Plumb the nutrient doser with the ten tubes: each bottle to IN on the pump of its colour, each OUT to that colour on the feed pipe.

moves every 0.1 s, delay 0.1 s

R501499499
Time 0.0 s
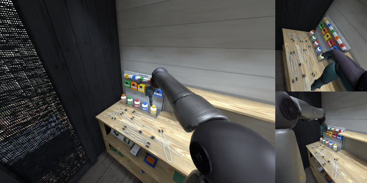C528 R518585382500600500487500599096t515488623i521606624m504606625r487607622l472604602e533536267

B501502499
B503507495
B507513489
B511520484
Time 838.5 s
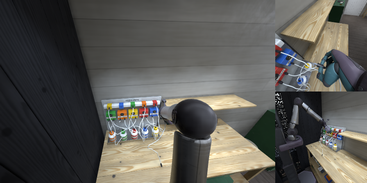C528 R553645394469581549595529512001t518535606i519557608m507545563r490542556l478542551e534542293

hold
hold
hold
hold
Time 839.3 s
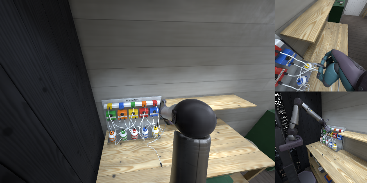C528 R554645394469581549595529512001t518535606i519557608m507545563r490542556l478542551e534542293

R534556507500500502500
R533561510
R528564511
R523564513
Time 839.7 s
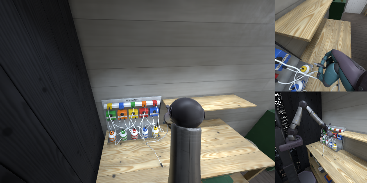C528 R563663397467581549594531512001t518535606i519557608m507545563r490542556l478542551e537549305

R516563520
R509560529
R503551541
R498540551e510549537
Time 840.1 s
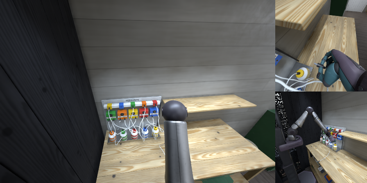C528 R569684405467581549594531513001t518535606i519557608m507545563r490542556l478542551e536563323

R493524558
R488511561500501501500
R481503561500501505500
R476501558499501510500
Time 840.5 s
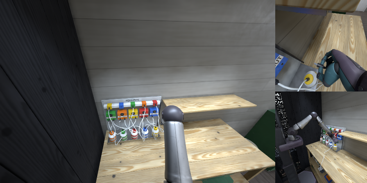C528 R566693424467581549594531512001t518535606i519557608m507545563r490542556l478542551e541578333

R469501555498500515500
R467500549498500517500
R475499533499500514500
hold
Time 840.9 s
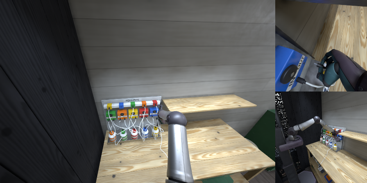C528 R555694442454576547588546511001t518535606i519557608m507545563r490542556l478542551e550592338

hold
hold
hold
hold
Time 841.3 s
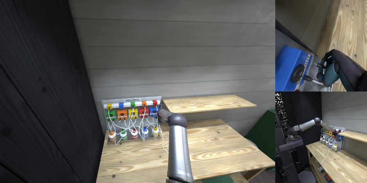C528 R553693445451573547586550511001t518535606i519557608m507545563r490542556l478542551e553596339

hold
hold
hold
hold
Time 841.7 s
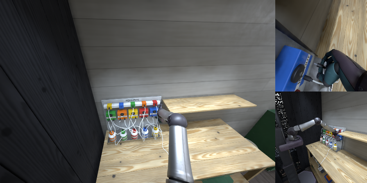C528 R553693445451573547586550511001t518535606i519557608m507545563r490542556l478542551e553596339

hold
hold
hold
R499499503498499499500
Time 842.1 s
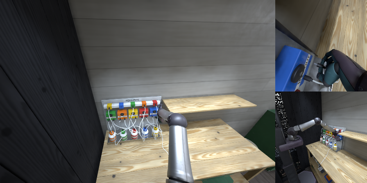C528 R553693445451573547586550511001t518535606i519557608m507545563r490542556l478542551e553596339

R499500507497498499500
R499500510495498499500
R499501510495498500500
R499500508
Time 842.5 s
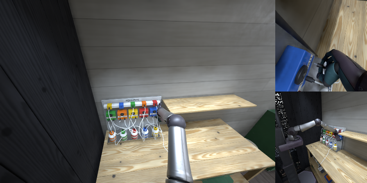C528 R553693447451576543586550510001t518535606i519557608m507545563r490542556l478542551e552599341

R499500506
R499499505
R500499504
R500498503
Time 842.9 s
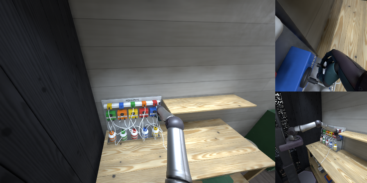C528 R552694450450576541586550510001t518535606i519557608m507545563r490542556l478542551e552604342

R500497502499501499500
R500496502499502499500
R500496502
R500495502499502500500
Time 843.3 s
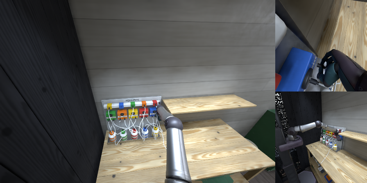C528 R553694451451577541586550508001t517535606i519557608m507545563r490542556l478542551e551606343

R500494502499503500500
R499495503499504500500
R499496504499504500500
R498497504
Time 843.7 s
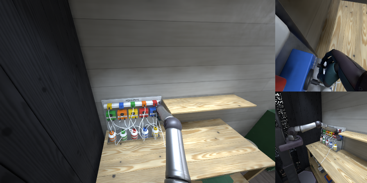C528 R553693451453578541586550504001t516535606i519557608m507545563r490542556l478542551e550607343

R499497505
R499497503500501500500
hold
hold
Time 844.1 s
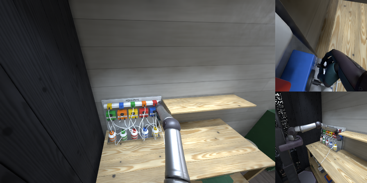C528 R553693452453578541586550502001t516535606i519557608m507545563r490542556l478542551e548609344

hold
hold
hold
hold
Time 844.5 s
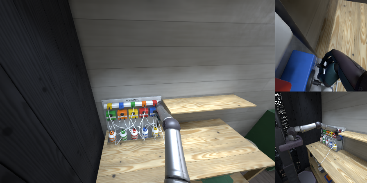C528 R553693452454578541586550502001t516535606i519557608m507545563r490542556l478542551e548609344

hold
hold
hold
hold
R499497504
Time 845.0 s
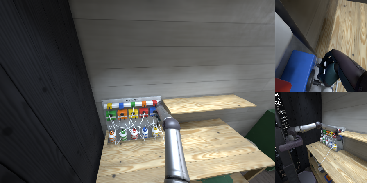C528 R553693452454578541586550502001t516535606i519557608m507545563r490542556l478542551e548609344

R499497505501499500500
Rt506520488r500501500
R499497504501498500500
R500497501504494500500
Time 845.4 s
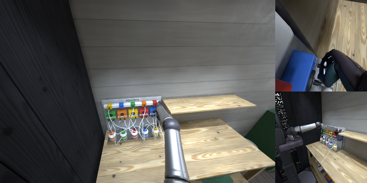C528 R553693452453578541586550502001t515535606i519557608m507545563r490542556l478542551e548610345

R501498498506490500500t505515491i503484490
R501498497506491500500t501506497i501494497
Rt499499500i500501500
Rt498497500i499503500
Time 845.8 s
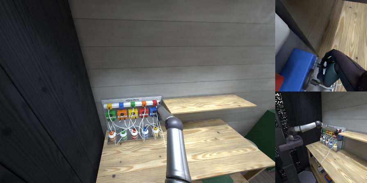C528 R553693451450576541586550512001t517535606i519558608m507545563r490543556l478542551e551606343

Rt499496501i500503500
Rt499497500
R500499497t500500499
R501500491499501501500t500501499
